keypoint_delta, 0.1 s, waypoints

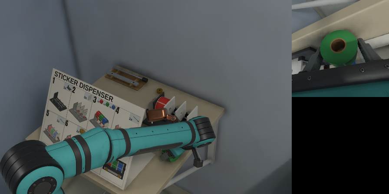R 37 1095 957, -38 84 40, -73 -1 -68, 79. Base. Camera 1946, -3 65 75, 100 5 0

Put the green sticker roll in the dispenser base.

R479485522543529455543529456 B500500500
